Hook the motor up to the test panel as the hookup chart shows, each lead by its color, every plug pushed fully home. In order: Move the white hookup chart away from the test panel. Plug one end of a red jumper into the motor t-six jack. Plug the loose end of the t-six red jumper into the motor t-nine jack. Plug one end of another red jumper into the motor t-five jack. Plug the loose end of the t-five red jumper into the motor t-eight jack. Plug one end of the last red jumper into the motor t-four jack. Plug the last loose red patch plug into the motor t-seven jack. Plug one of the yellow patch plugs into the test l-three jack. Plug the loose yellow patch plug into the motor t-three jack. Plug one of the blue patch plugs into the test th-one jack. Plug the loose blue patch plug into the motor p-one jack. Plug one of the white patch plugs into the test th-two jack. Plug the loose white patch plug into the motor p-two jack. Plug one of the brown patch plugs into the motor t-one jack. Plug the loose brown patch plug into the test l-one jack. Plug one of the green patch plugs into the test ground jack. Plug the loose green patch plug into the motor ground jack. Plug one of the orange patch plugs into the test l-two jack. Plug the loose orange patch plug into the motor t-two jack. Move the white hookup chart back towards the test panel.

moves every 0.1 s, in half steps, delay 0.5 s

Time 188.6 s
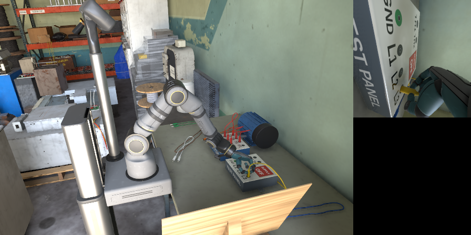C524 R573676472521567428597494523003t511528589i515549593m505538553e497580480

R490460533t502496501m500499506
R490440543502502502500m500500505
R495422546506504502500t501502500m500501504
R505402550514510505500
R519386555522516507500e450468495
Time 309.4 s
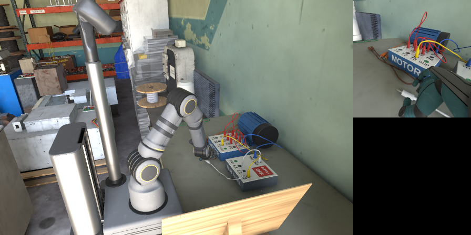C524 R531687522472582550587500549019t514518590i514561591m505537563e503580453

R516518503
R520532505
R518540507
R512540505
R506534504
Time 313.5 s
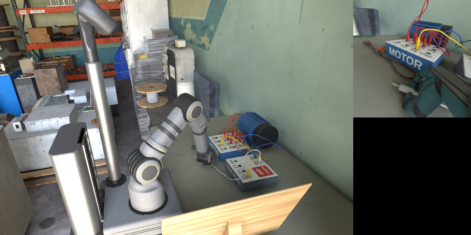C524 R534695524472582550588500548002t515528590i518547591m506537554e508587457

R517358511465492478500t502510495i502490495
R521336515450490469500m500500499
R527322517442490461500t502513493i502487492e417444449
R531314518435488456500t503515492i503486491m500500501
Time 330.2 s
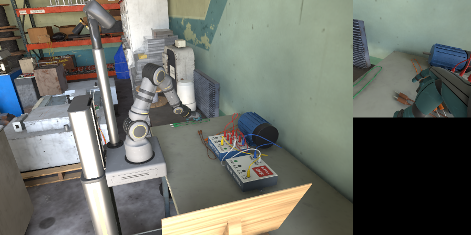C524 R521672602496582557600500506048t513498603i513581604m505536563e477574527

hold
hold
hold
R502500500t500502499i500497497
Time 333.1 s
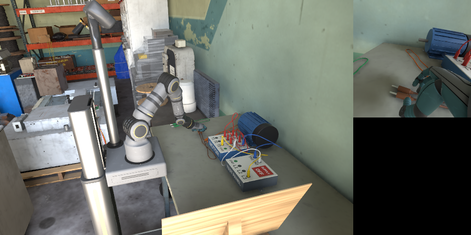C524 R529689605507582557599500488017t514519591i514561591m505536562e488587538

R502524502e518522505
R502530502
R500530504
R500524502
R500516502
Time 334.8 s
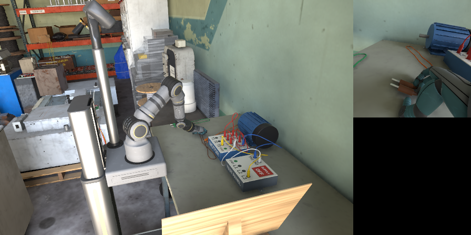C524 R529695606507582557599500488017t514518590i514560591m505536563e492592539

Rt499503500
Rt499503500
Rt499503500
Rt499503500
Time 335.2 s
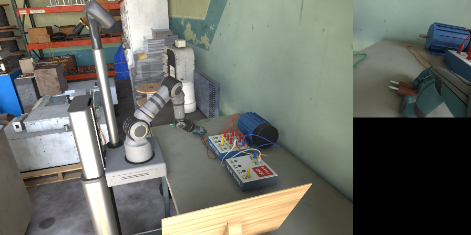C524 R529695606507582557599500488013t515522591i514558591m505536563e492592539

Rt499500499i500499500
Rt499503498i500495499m500500498
Rt499506497i501492498m500500497
Rt500508497i501491497
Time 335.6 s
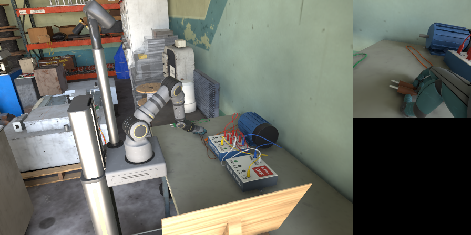C524 R529695606507582557599500488011t516524591i514558591m505536563e492592539

R500502498m500500497
Rt500508497m500500497
hold
Rt500507498i501493498m500500497
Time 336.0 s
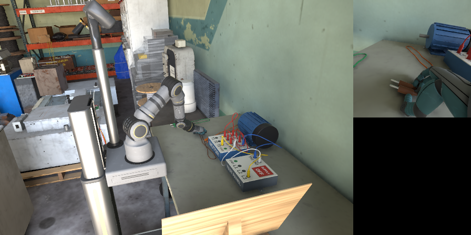C524 R529695606507582557599500487009t515525590i514556591m505536561e492592539

hold
hold
Rm500500498
hold
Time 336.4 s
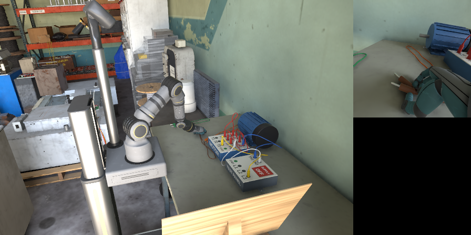C524 R529695606507582557599500488005t515527589i515554590m505536558e492592539

hold
Rt500507497i501492497m500501498
hold
hold
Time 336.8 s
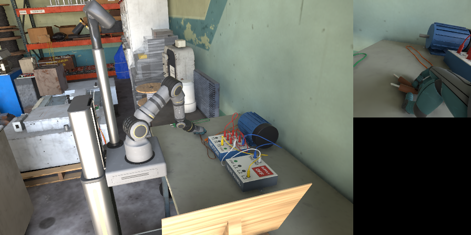C524 R529695606507582557599500488005t515528589i515554590m505536555e492592539

hold
R500500500t501506499i501494499
R500498500t500495508i499503508m500499504
R500496500t499479514i498519514m500499508
Rt499475513i498524512m500500507
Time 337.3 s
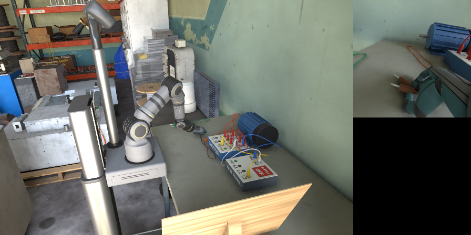C524 R529695606507582557599500488005t515528589i515554591m505537553e492592539

R500502500t497473508i499527508m500500505
R502506500t495475501i499529502m500500503
R502504500t493478498i498530498
R502498500t493483497i498526496
R500486500t491489497i497515496
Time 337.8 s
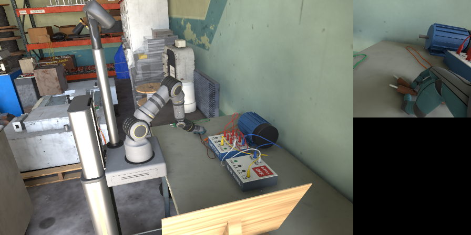C524 R529693606508581558599499487013t517520599i514555599m505536558e491590539

R500476498t492496498i499498500
R500470498t497503500i499487503
R500472498t502510502i500487503
R494478498500496500500t504510502
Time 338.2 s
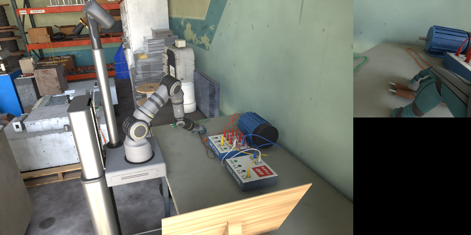C524 R529692606508581558599500488055t517493603i514587603m505536562e490590539

R486484501500492500500t503508502i500497500
R476490501500486500500
R468492502500482500500i500499500
R464492502500480500500t501501500
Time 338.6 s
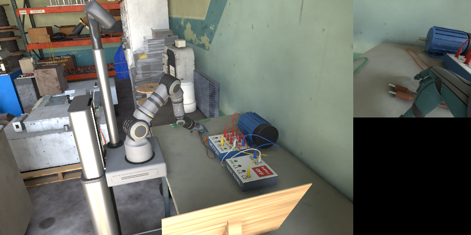C524 R529689606507582557599500488060t509488602i512586605m505536562e489587538

R464492502500480500500
R470494502500482500500
R476494501500486500500
R484496501500490500500
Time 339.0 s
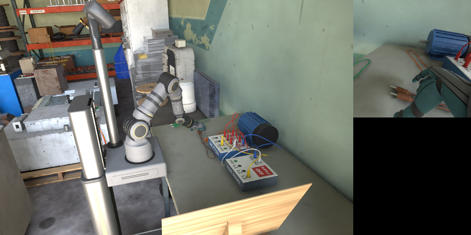C524 R527687606505582557600500492048t512497604i512581605m505536562e487585536

hold
hold
hold
hold
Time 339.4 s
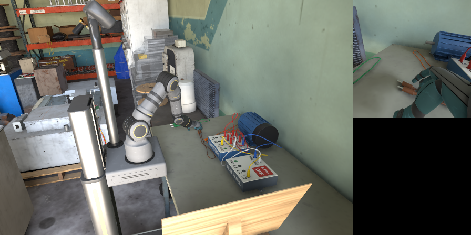C524 R522686607499582557600500502047t513498604i512580605m505536562e487584535

R500504502
R500508506
R501512510
R499514512
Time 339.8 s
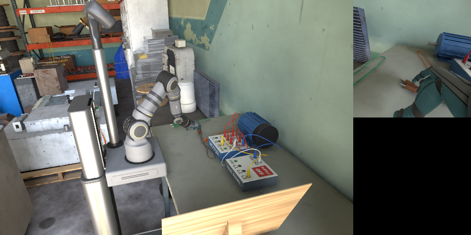C524 R520686607497582557600500505048t513498604i512580605m505536562e486583535

R499514512
R500516508
R502516506
R506514502
R508514500
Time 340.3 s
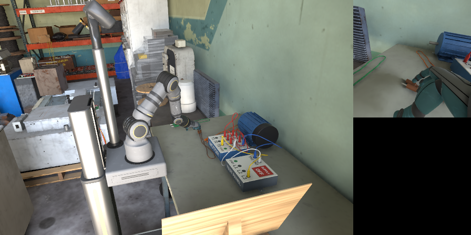C524 R520687608497582557600500505048t513498604i512580605m505536562e487585536

R512512499
R516510499
R520506499
R524502499
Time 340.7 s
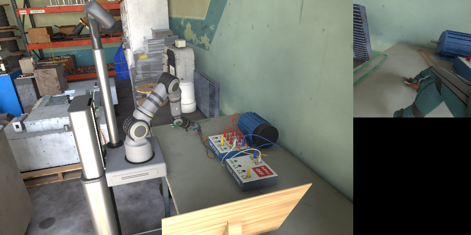C524 R520689610497582557600500505047t513498604i512580605m505536562e489587537

R528498500
R530498500
R530498500
R522500499
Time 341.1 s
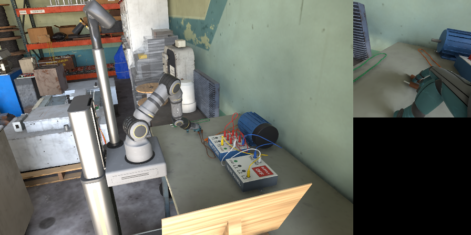C524 R521691610497582557600500505048t513498604i512580605m505536562e490589538

R516498497
hold
hold
hold
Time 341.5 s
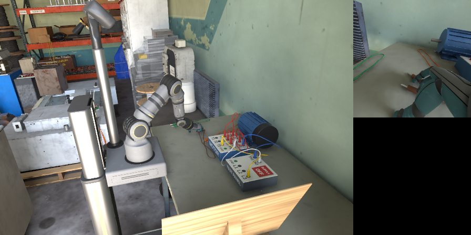C524 R525691610497582557600500505048t513498604i512580605m505536562e491589537

R502500498
hold
hold
hold
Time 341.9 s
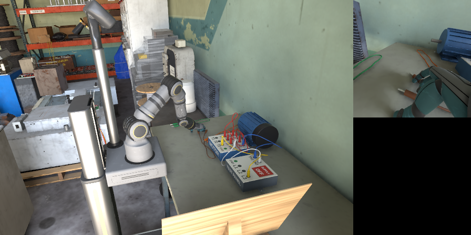C524 R528691610497582557600500505048t513498604i512580605m505536562e492590537

hold
Rt499503497i500495494
Rt499508491i500490487
R500500498t500511487i501489487
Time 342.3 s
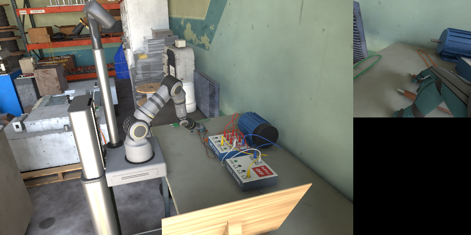C524 R528691610497582557600500505048t513498604i512580605m505536562e492590537

Rt501511490i501491492
Rt501510494i501490498
Rt501511498
Rt500506499
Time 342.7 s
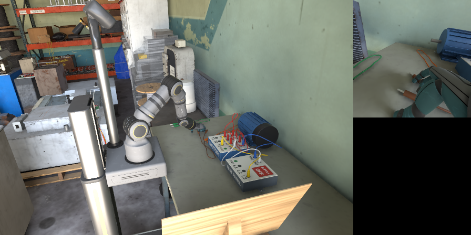C524 R528691610497582557600500505044t513500603i512576602m505536562e492590537

Ri500496500
hold
Ri500498500
Rt500502500
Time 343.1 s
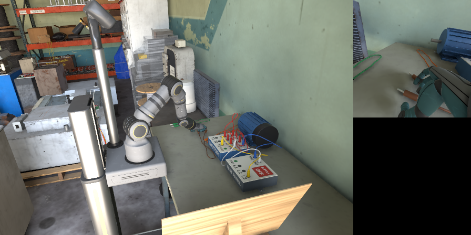C524 R528692610497582557600500505024t513513591i514563592m505536562e492590537

hold
Rt501502499i501496498
Rt501501500i500500499
R502500498t501501500
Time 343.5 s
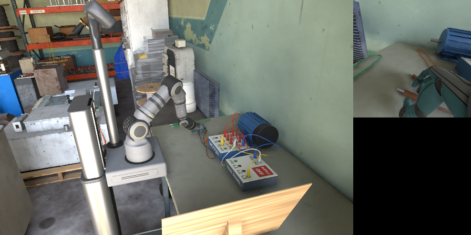C524 R528692610497582557600500505017t513518591i514558592m505536562e492590537

R502502496
R504506494t500501500i500501501
R503510490
R505514488
R505516486
R505516488
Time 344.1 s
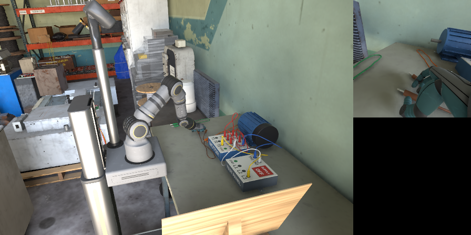C524 R528692610497582557600500505014t514520590i514558591m505536562e492590537

hold
hold
hold
hold
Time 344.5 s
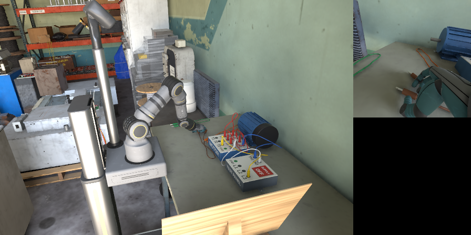C524 R528693609497582557600500505013t514521590i514558592m505536562e493591536

Rt499500500
Rt499504500i500496500
Rt499505500i500495500
hold
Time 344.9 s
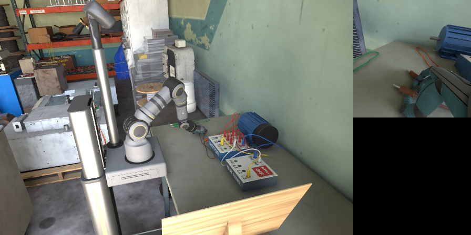C524 R529695608497582557600499505013t515521590i515558591m505536562e494592536

Rt499503500i500496500
Ri500496500
Rt499502500i500496500
Rt499503500i500496500
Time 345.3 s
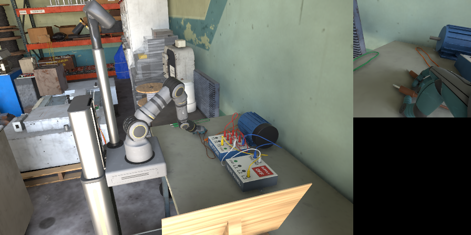C524 R529695608497582557600499505012t515522590i515556591m505536562e494592536

Ri500496500
Rt499499500i500496500
Rt499501499i500498499
Rt500506497i501495497m500500498
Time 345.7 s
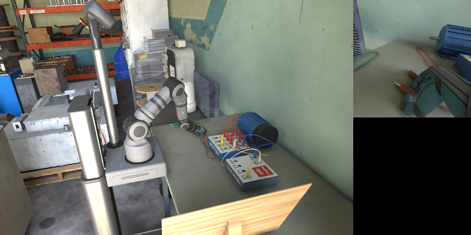C524 R529695607497582557600500505006t515525590i515551591m505536562e494592536

Rt500510496i501492496m500500497
hold
Rm500500497
Ri502492496m500500497
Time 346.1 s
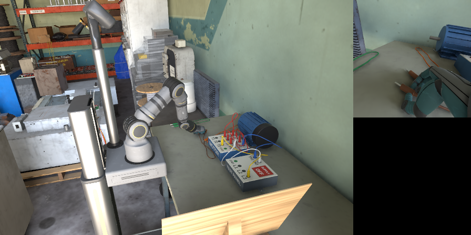C524 R529695607498582557600499505004t515526590i515548592m505536562e494592536

Rt501509497
Rm500500497
hold
hold
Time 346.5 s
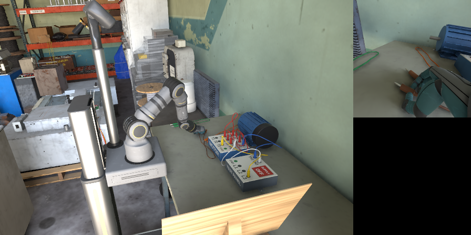C524 R529695607497582557600500505002t515528589i515547591m505536559e494592536

Rm500500498
R500498498t501513494i501488493m500501499
R500490498t502520489i502482487m500501499
R502474498498498500500t502521487i503480485m500501499
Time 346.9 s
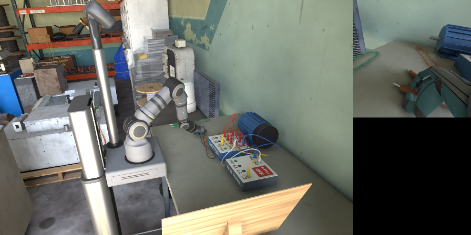C524 R529695607497582557600500505001t515528590i517548591m505536556e494592536

R504452498496498500500
R506430492486494499500t502517491i503483489m500501499
R511410483472488498500t502512493i503487492m500501498
R513402479462482496500t502510495i502489494
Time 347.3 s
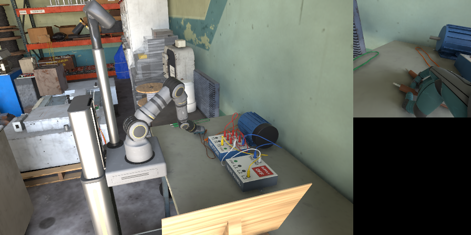C524 R529695607497582557600500505001t515529590i515547591m505537554e494592536

R513408481462480494500t502512494i502488493
R511418485466482494500t502515492i503486491m500499501e403454519
R511428489469482492500t502517490i504484489
R512436491471484492500t503519489i504482487
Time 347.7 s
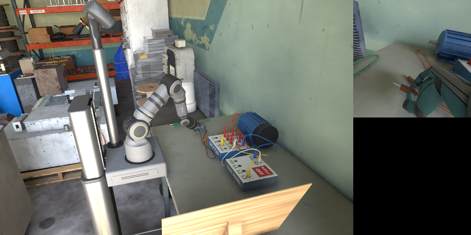C524 R529687606496585552600500508001t514529590i516547591m505538553e488585535

R511438485467482492500t502516491i503484489
R517428473453476487500t502512494i503488493m500501499
R522420457439470481500t501511495i502489494
R529424440429464476500t502512494i503488493
